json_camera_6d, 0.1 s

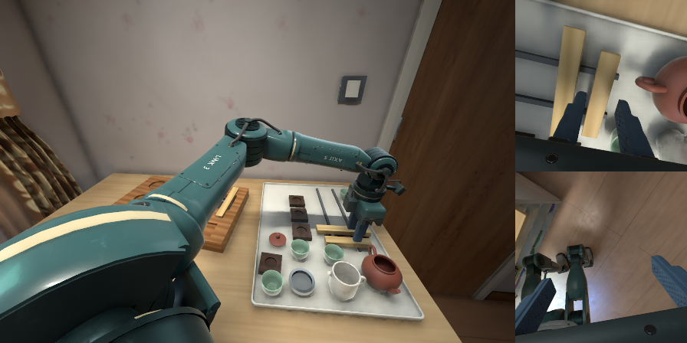R 456 208 -62, 0 88 48, 65 36 -67, 110. L 269 165 537, 0 88 48, -7 47 -88, 34. Base. Head 50 29. Camera 1267, 0 -88 -48
{"right": {"position": [0.456, 0.208, -0.062], "rotation": [0.761, -0.312, 0.569, 0.649, 0.365, -0.668], "gripper": 0.110}, "left": {"position": [0.269, 0.165, 0.537], "rotation": [0.997, 0.035, -0.065, -0.074, 0.475, -0.877], "gripper": 0.034}, "base": [0.000, 0.000, 0.000], "head": [0.864, 0.500]}

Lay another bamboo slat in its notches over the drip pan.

{"right": {"position": [0.456, 0.208, -0.062], "rotation": [0.761, -0.312, 0.569, 0.649, 0.365, -0.668], "gripper": 0.110}, "left": {"position": [0.273, 0.168, 0.538], "rotation": [0.997, 0.035, -0.074, -0.082, 0.483, -0.872], "gripper": 0.034}, "base": [0.000, 0.000, 0.000], "head": [0.866, 0.500]}
